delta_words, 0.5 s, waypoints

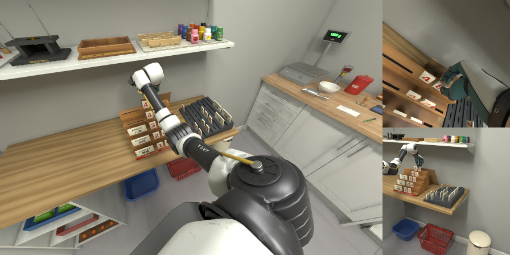R -227 423 650, -2 100 5, -47 -6 88, 12, tips 15 33 124, 23 61 125, 6 61 125, -10 40 66, -21 39 59. Base. Head -45 46. Camera 686, 0 72 69, 100 0 0

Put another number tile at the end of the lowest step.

R right 54 up 14 away 12 cw 11 open 6t501498500i500500500m500503500r500500500l500500500 B500500500 E501500
